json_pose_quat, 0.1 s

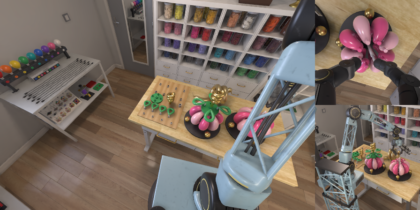R 582 -314 277, 4 -10 -99, 22 -97 11, 24, tips 0 -24 175, 30 125 157, 0 23 178, -30 125 157. Base. Camera 13 220 848, 59 14 -79, 22 -97 0
{"arm": {"position": [0.582, -0.314, 0.277], "rotation": [0.053, 0.992, 0.113, 0.012], "gripper": 0.024, "thumb": [0.000, -0.024, 0.175], "index": [0.030, 0.125, 0.157], "middle": [0.000, 0.023, 0.178], "ring": [-0.030, 0.125, 0.157]}, "base": [0.000, 0.000, 0.000]}

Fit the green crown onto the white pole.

{"arm": {"position": [0.602, -0.256, 0.299], "rotation": [0.048, 0.991, 0.120, 0.016], "gripper": 0.040, "thumb": [0.000, -0.033, 0.175], "index": [0.030, 0.124, 0.158], "middle": [0.000, 0.031, 0.178]}}
